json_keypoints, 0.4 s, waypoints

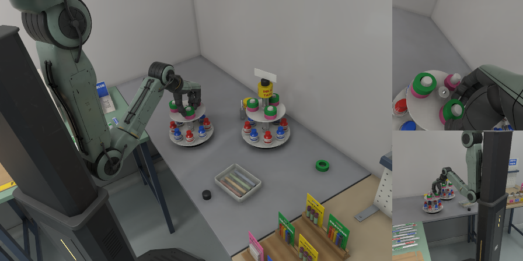R 474 -18 185, 0 1 -100, 100 -8 0, 37, tips 20 27 149, 31 83 150, 8 84 150, -13 52 67. Base. Camera -360 -655 893, 63 47 -62, 50 -86 -14
{"arm": {"points": [474.6, -18.9, 305.3, 445.7, -15.7, 185.4, 503.0, -20.3, 185.2], "thumb": [20.2, 26.7, 148.6], "index": [30.8, 82.9, 150.3], "middle": [8.2, 83.6, 150.0], "ring": [-13.3, 51.5, 67.2]}, "base": [0.0, 0.0, 0.000]}

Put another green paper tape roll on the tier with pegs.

{"arm": {"points": [474.8, -19.0, 305.0, 443.9, -15.4, 185.2, 505.0, -20.7, 184.9], "thumb": [20.1, 24.5, 148.8], "index": [31.0, 85.1, 150.2], "middle": [8.3, 85.9, 150.1], "ring": [-13.3, 50.7, 67.7]}}
